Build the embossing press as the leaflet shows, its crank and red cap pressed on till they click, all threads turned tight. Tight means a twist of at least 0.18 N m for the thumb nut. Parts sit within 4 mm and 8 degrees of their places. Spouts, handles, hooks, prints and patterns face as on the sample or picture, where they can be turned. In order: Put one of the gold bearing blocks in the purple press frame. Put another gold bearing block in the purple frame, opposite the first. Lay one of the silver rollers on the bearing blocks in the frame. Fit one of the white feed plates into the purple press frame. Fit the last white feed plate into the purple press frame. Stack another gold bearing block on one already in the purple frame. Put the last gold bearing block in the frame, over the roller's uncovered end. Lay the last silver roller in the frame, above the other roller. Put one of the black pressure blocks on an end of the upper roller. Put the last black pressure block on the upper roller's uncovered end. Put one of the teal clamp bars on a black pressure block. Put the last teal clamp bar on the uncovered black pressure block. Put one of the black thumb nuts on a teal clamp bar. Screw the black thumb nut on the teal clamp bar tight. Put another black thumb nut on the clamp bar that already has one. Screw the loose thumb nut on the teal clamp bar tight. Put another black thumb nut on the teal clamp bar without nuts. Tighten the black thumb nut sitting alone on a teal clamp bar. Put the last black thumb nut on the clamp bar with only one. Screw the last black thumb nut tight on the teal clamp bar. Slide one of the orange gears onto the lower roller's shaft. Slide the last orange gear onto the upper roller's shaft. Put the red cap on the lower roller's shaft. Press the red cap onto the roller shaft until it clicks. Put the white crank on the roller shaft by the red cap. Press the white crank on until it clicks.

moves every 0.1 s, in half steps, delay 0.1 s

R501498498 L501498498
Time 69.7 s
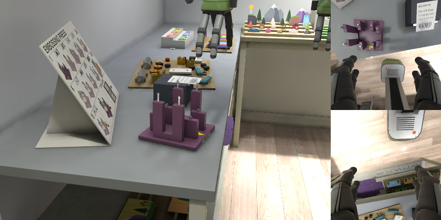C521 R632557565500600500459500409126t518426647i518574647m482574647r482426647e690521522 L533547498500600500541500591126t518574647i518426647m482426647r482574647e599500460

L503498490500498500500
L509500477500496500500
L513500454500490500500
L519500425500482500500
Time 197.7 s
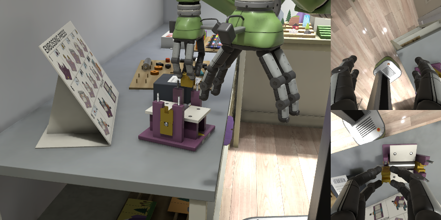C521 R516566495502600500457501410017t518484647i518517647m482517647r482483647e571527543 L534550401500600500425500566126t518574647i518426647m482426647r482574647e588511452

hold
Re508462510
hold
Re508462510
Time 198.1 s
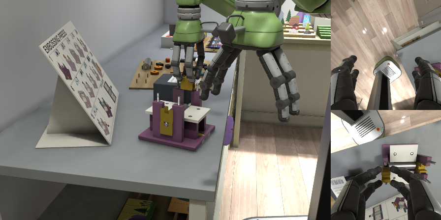C521 R516566495502600500457500410017t518484647i518517647m482517647r482483647e571527543 L534550401500600500425500566126t518574647i518426647m482426647r482574647e588511451

Re508462510
R502498504
R503498507
hold
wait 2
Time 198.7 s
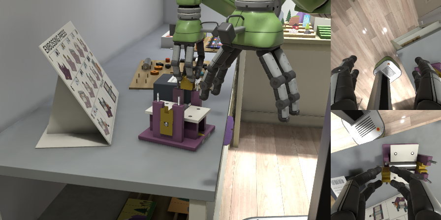C521 R516566496501600500457500410017t518484647i518517647m482517647r482483647e572527543 L534550401500600500425500566126t518574647i518426647m482426647r482574647e588511451

R502498501498500499500
R500498500
R500500500498500499500
R502500501497500501500
R502504501497500501500
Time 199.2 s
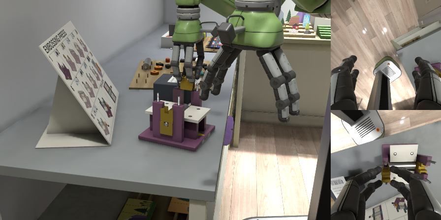C521 R515567496502600499457500410017t518484647i518517647m482517647r482483647e571527544 L534550401500600500425500566126t518574647i518426647m482426647r482574647e588511451

R503510502
R502522501
R502534501
R502540504
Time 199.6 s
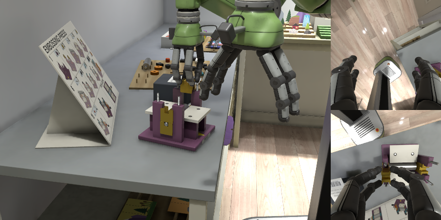C521 R515571495502600498457499410017t518484647i518517647m482517647r482483647e572529544 L534550401500600500425500566126t518574647i518426647m482426647r482574647e588511451

R503538502
R502526501
R502514501
hold
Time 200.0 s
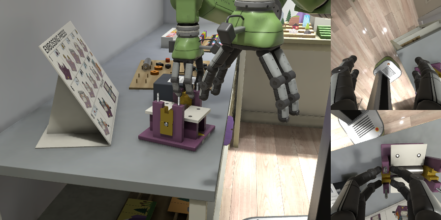C521 R515578496502600498457499410017t518484647i518517647m482517647r482483647e573531545 L534550401500600500425500566126t518574647i518426647m482426647r482574647e588511451

hold
hold
R501500503t500500499i500500499m500499500r500501500
Rt500500499i500500499r500501500
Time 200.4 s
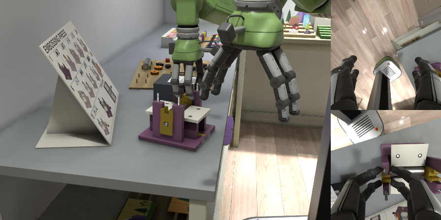C521 R515579496502600498457499410018t518483646i518517647m482517647r482483647e573531545 L534550401500600500425500566126t518574647i518426647m482426647r482574647e588511451

Rt500499500i500501500m500501500r500499500
Rm500501500
Rt500498501i500502501m500502500r500498500
Rt500498500i500503500m500503500r500498500
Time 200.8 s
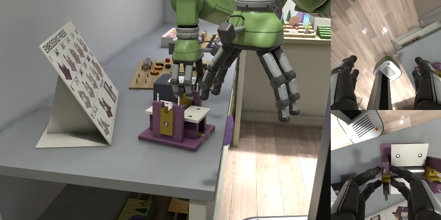C521 R515579496502600498457499410020t518482647i518518647m482519647r482482647e573531545 L534550401500600500425500566126t518574647i518426647m482426647r482574647e588511451

R503498502t500496500i500505500m500504500r500496500
hold
Ri500502500
hold
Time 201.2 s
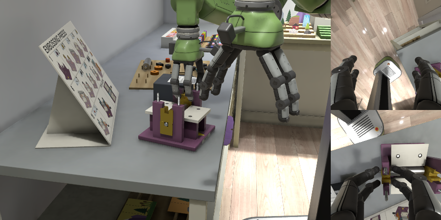C521 R516579496502600498457499410029t518478647i518523647m482522647r482478647e573531545 L534550401500600500425500566126t518574647i518426647m482426647r482574647e588511451

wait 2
R502484501t500495500i500504500m500504500r500495500 L492490493500494500500
R501466503t500492500i500508500m500508500r500492500e498496496 L480482483500488500500e479478480
R500446507500498500500e495496497 L464470467500480500500e464458467
R498434515500494500500i500505499e492496498 L453462458499474502500e455450459
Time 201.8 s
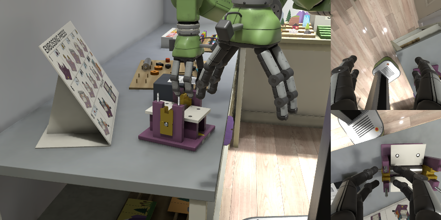C521 R516572496502600498457499410041t518471647i518529647m482529647r482471647e572531545 L530546397501600500419500559126t518574647i518426647m482426647r482574647e583506447

R492440537500486500500r500498499e490498497 L459466464499478502500e462462463
R485456563501478498500 L474476477499484502500
R482472587501470498500 L489486491
R482484604500464500500
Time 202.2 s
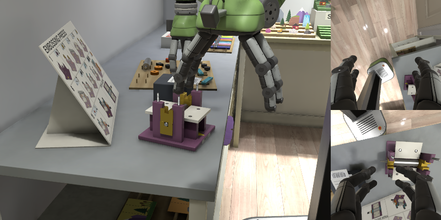C521 R513563506502600498469499405044t518470647i518530646m482530647r482470646e572527549 L523542390500600501412500548126t518574647i518426647m482426647r482574647e577500441

R481490605499464502500
R479492604502464501500
R477494603502462501500
R477494600502462501500
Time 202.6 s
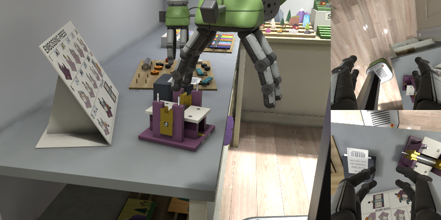C521 R508560528502600498496498400045t518470647i518531646m482530647r482470646e574524558 L523541391500600500412500548126t518574647i518426647m482426647r482574647e577500441

R477496603502464501500
R479496604502464501500
R479496604501462503500
R479496604501462503500
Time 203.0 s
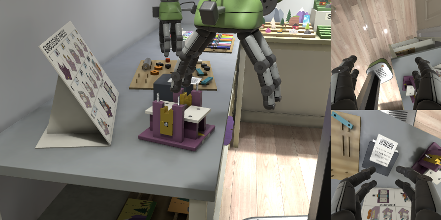C521 R503560550502600498524498403045t518470647i518531646m482530647r482470646e573521565 L523541390500600500413500548126t518574647i518426647m482426647r482574647e577500441

R479496604502462501500
R477496603502464501500 L502498501
R477496603502464501500
R477496603503462502500
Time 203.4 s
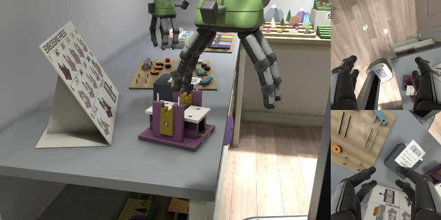C521 R497559576502600498553497415045t518470647i518531646m482530647r482470646e569518571 L523541390500600500413500548126t518574647i518426647m482426647r482574647e577500441

R479496601501462503500
R480496603501464503500
R480494603502464501500
R479494601502462501500
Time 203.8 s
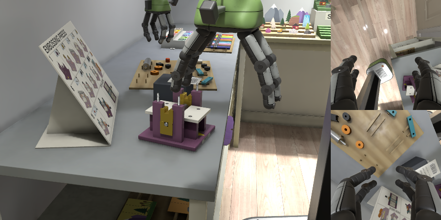C521 R492559596501600499572498431045t518470647i518531646m482530647r482470646e563514579 L523541390500600500413500548126t518574647i518426647m482426647r482574647e577500441

R479496601501462503500
R479496601502464504500
R480496603503464502500
R479496601502464501500
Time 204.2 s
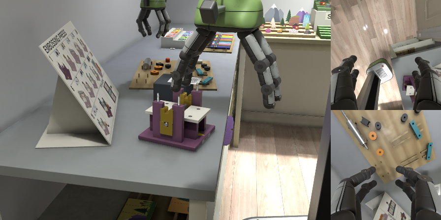C521 R487558618501600499589499454045t518470647i518531646m482530647r482470646e555508590 L523541390500600500413500548126t518574647i518426647m482426647r482574647e577500441

R477494603501462503500
R479494601501462503500
R480496595503466502500
R481496586503468502500
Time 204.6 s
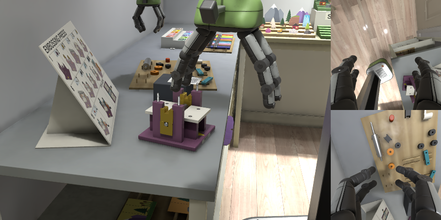C521 R482557640501600499598499481045t518470647i518531646m482530647r482470646e546499603 L523541391500600500413500548126t518574647i518426647m482426647r482574647e577500441

R486494562501476503500
R492494537501486503500e483460525 Le498502499
R498498515
hold
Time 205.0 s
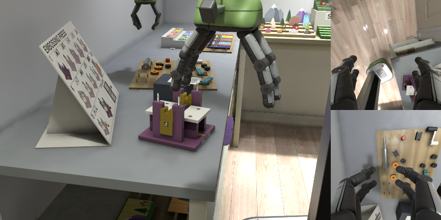C521 R479557653500600499600500496045t518470647i518531646m482530647r482470646e542490609 L523541391500600500412500548126t518574647i518426647m482426647r482574647e577500441

R502498497502500501500
hold
hold
hold
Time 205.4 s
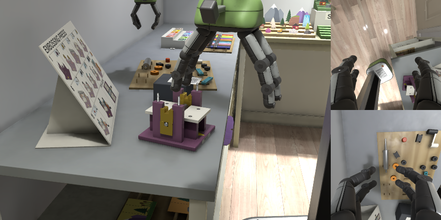C521 R479557653500600500600500496045t518470647i518531646m482530647r482470646e543491609 L523541391500600500413500548126t518574647i518426647m482426647r482574647e577500441

R502498497
hold
hold
hold
R504502498e496504500 L503502499e497502498
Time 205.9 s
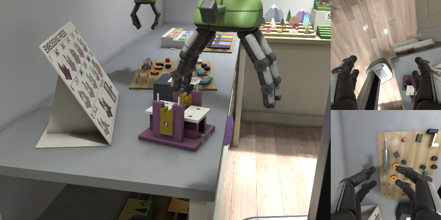C521 R479557652500600500600500496045t518470647i518531646m482530647r482470646e543491609 L523541391500600500413500548126t518574647i518426647m482426647r482574647e577500441

R503512499e496514500 L503512499e497512498
R503526499e497524501 L503526499e497524498
R501538498e497530501 L502540501e497534501
R501538498e497532501 L502540501e497536501
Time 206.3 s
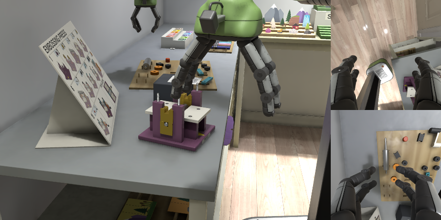C521 R479563652500600500600500496045t518470647i518531646m482530647r482470646e543496609 L523547391500600500413500548126t518574647i518426647m482426647r482574647e577505441

R503534499e498532499 L503534499e498534499
R503530499e498532499 L503530499e497532498
R504530498e498532499 L503532499e497532498
R503528499e497530501 L503532499e497532498
